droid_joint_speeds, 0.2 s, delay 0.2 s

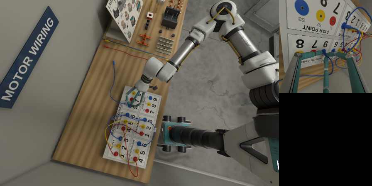R joints 87 70 -112 122 82 -33 -11, 536 -186 69, 29 54 -79, 37 70 61, 14, tips 0 -20 200, 7 7 197, -7 8 197. Torso joints 428. Base. Camera 565 -60 847, -10 -25 -96, -99 -7 12

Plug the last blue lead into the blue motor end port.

[0.01, 0.01, 0.01, 0.01, 0.00, -0.01, 0.00, 0.96, 0.000, 0.000, 0.000, 0.002, -0.006, 0.000, 0.000, 0.000, 0.000, 0.001, 0.000, 0.000, 0.00]
